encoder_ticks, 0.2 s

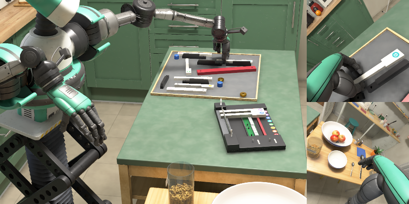R joints 90 95 -51 130 -91 83 -145, 402 -331 269, 1 0 -100, 100 1 1, 96, tips 15 -12 123, 21 106 124, 4 106 125, -13 107 122, -28 104 102. L joints 105 80 -119 51 66 -66 86, 372 800 22, 0 0 -100, 24 -97 0, 20, tips 15 -30 125, 24 -64 125, 6 -65 125, -10 -40 66, -21 -39 59. Torso joints 230. Base. Camera 1086 -1215 915, -42 78 -46, 89 45 -4
3077,3134,1465,3524,1017,2988,403,96,15,-12,123,21,106,124,4,106,125,-13,107,122,-28,104,102,3242,2961,694,2631,2803,1295,3029,20,15,-30,125,24,-64,125,6,-65,125,-10,-40,66,-21,-39,59,230,0,0,2048

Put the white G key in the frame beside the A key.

3077,3134,1465,3525,1017,2988,403,96,15,-12,123,21,106,124,4,106,125,-13,107,122,-28,104,102,3243,2964,694,2635,2800,1294,3031,14,15,-36,125,24,-59,125,6,-60,125,-10,-40,65,-21,-39,58,230,0,0,2048
